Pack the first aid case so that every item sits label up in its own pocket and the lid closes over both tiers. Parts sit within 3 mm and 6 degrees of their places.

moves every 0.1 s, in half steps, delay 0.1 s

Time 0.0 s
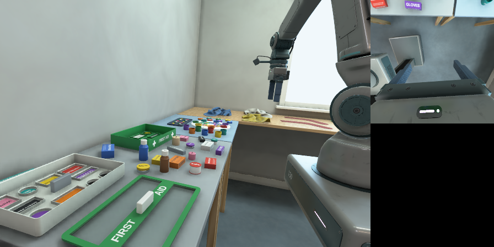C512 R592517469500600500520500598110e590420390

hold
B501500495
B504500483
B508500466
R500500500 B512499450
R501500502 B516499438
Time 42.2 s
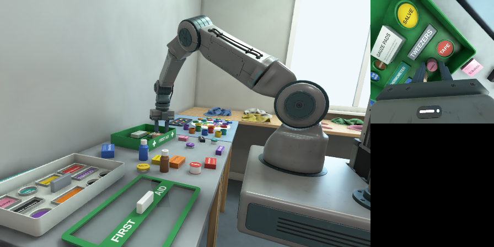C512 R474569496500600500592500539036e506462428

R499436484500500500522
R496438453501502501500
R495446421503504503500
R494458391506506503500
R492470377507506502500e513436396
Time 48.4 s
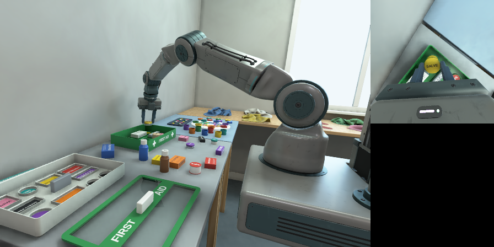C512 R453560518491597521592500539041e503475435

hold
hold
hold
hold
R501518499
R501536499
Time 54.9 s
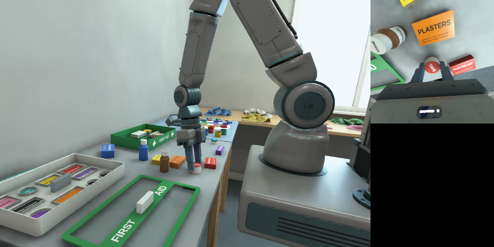C512 R511571410517598489554500584039e522431394

hold
hold
R500486500
R499472504
R493462524500496500500
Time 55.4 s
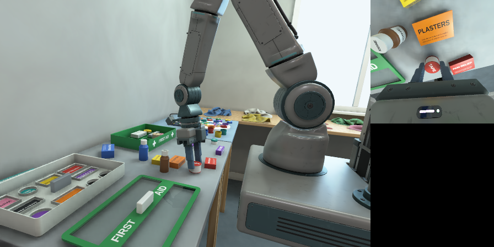C512 R511569411517598489554500584039e524430393

R484462552500492500500
R472464586500484500500e505502514
R465468610500476500500e490512527
R462474621500468500500
R460478625500462500500
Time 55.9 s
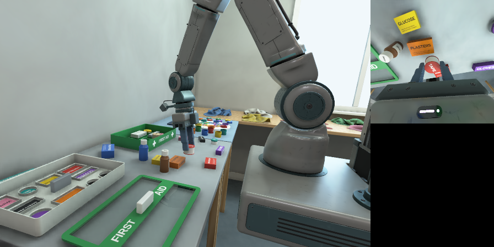C512 R504560433518598492539501592039e525430398

R460482625500458500500
R459486627501456499500
R460488628503456500500
R459490627501454501500
R459492627501454501500
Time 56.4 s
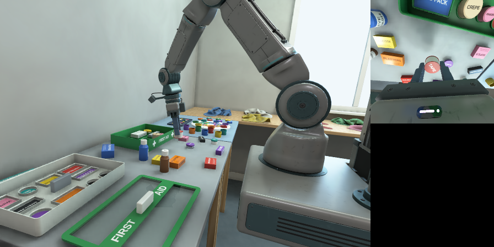C512 R493556466520598499500501600039e519439414

R459496627500456500500
R459500627500460500500
R459502624501466501500
R462506613501472501500
R466508594501480501500
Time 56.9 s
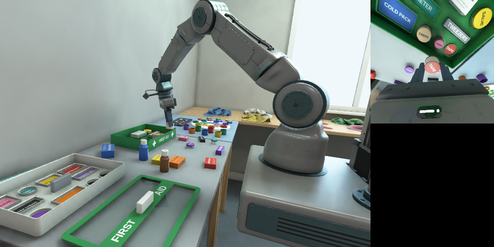C512 R482556499519598506466501594039e515455432

R477514565501488501500
R487514535
R494510514
hold
hold
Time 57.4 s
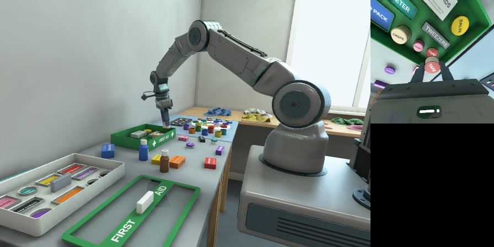C512 R479559508518598507461501592039e514464439

hold
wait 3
R500516500
R500536500
R500546500
R500542500
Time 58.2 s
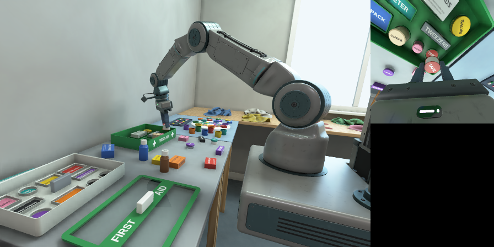C512 R479563508518598507461501592039e513466440

R500532500
R500524500
R500514500
R500506500
R500502500
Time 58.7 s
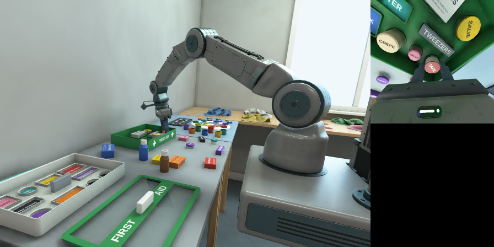C512 R478570508518598507461500592039e512469441

hold
hold
R500500500500500500509
hold
hold
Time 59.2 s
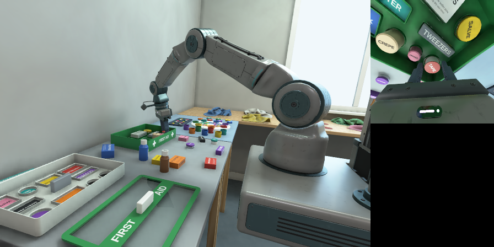C512 R478570508518598507461500592048e512469441

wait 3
R501484499
R500464497
R499448499e503474483
R496444493500500500489
R479452470500498500500
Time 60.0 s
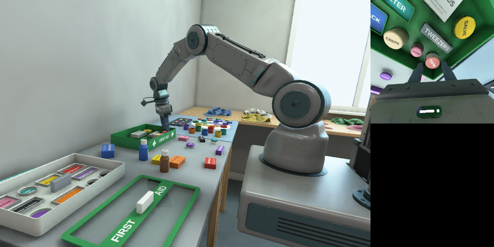C512 R478563508518598507461500592048e512464438

R460462441501494501500
R442472414503490503500
R431478397503486506500
R426482390503482506500
R425486389503480506500
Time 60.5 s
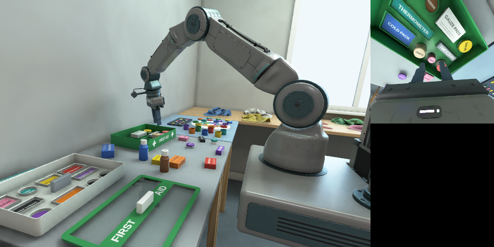C512 R465554488514598511454497589037e509454424

R422492389503478509500
R422494389503476509500
R424496390503476509500
R422496389503474511500
R422500389503474511500
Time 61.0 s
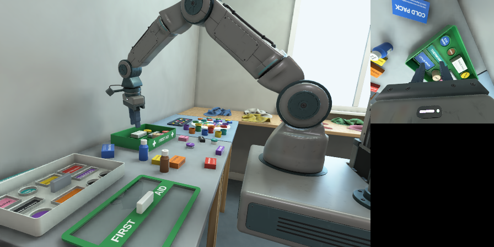C512 R445552459505599515437491577037e506448408

R422500389501472510500
R421502387501472510500e481504449
R421502387500472511500e481506449
R424504387500474511500
R422506389500474511500
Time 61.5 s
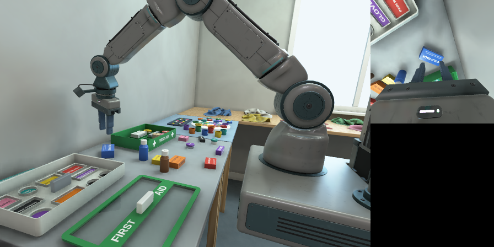C512 R425552429491598516421483559037e501449395

R424508387498476510500
R422510386498476510500
R424512387498478510500
R424516387498480510500
R427520390498482507500
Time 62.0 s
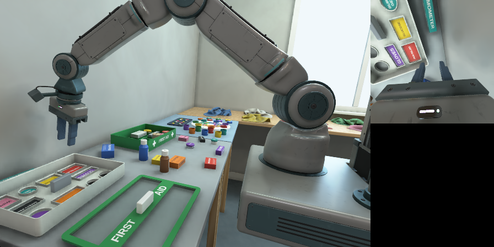C512 R405555399479597512412476541037e494458385

R431526394498484507500
R443532416499490504500
R461536440500496503500
R479534470
R493530490
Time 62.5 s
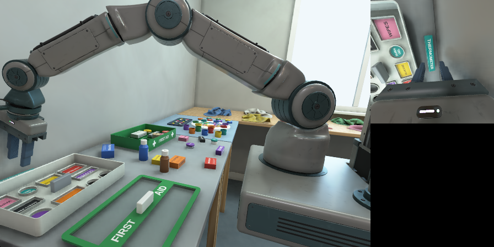C512 R391563377475596509409473532037e486472376

R499516501
hold
R501500501
hold
hold
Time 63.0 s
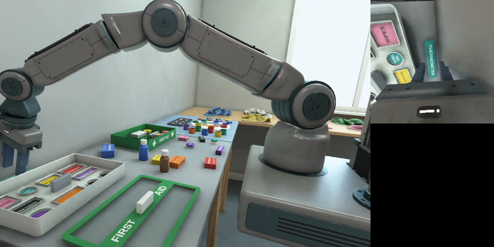C512 R390566377474596509409473533037e485473376

hold
hold
R499510501
R497522503
R497530503
R499528501
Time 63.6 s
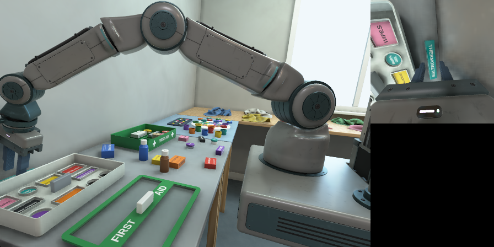C512 R390570377475596509409473533037e484475376

R500522500
R500514500500500500493
R501506499499500496500
R506502497496500493497
R509500497494500489500
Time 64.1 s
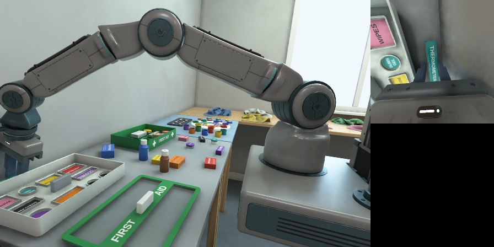C512 R390573377477597508409476533027e483478377

R511498497494498489500
hold
hold
hold
R500500500500500500494
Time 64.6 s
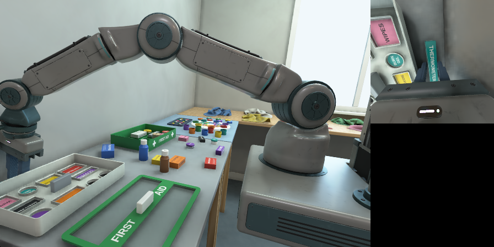C512 R392573377482598506407481533027e483479378

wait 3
R500498500500500500496
hold
hold
R500500500
hold
R500492500
R501476501
R510458513
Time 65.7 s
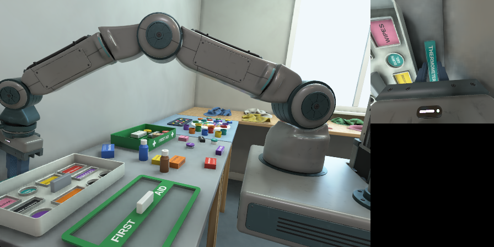C512 R392571377482598506407481533024e483478378

R522446534
R537444561501502499500
R553452588
R564462606499502499500e543430550
R568472613
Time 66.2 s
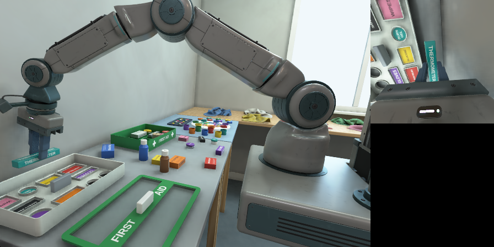C512 R402559394482598506408481534024e491461387

R569478611499502499500
R568484613500502497500
R569488614
R569492614500502497500
R571494613
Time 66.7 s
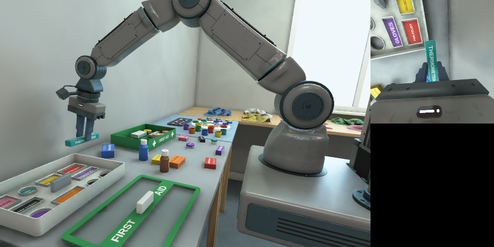C512 R420554424484598506408483535024e503450403

R568496613499502499500
R568500613
R569502614499502499500
R571506613
R569508611501502499500
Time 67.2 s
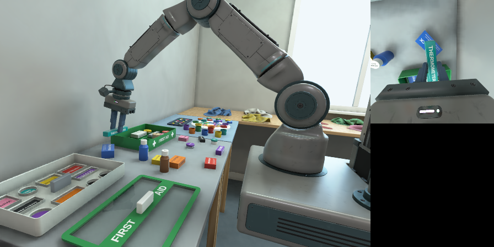C512 R438555454485599505408484536024e513448419

R564514606
R558518594
R543520573500502500500
R526518544
R511514520
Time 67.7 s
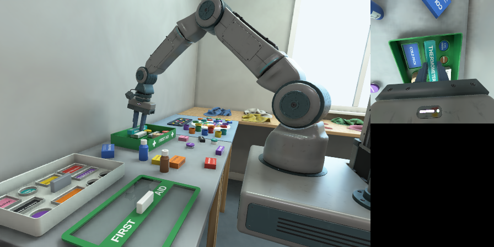C512 R451559475485599505409484538024e519450431

R504508507
hold
hold
hold
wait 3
R499516499499498499500e489508500
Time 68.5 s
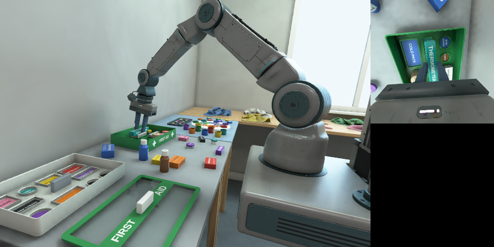C512 R451560476485599506409484538024e519451432

R500534497
R499546499499500499500
R500544500
R500532500
R500522500
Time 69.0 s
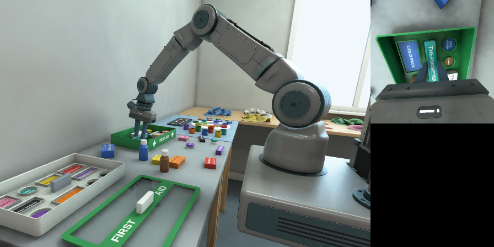C512 R451570476486599505408485537024e515456434

R500512500
R500508500
hold
hold
R501502501499500499510
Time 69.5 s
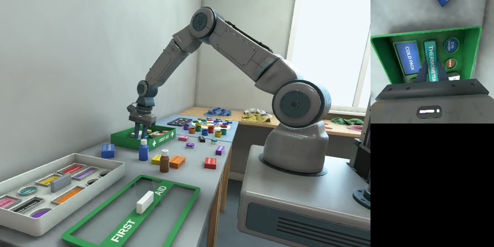C512 R451571476486599505408485537024e515457434

R501502501499500499508
hold
hold
R499498499
hold
hold
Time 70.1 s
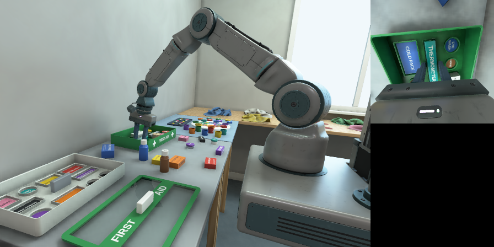C512 R451572476486599504408486537032e515457434

hold
R500484500
R500466497500500500528
R492452483500496500500
R479450464500486497500
R458458434499468493500
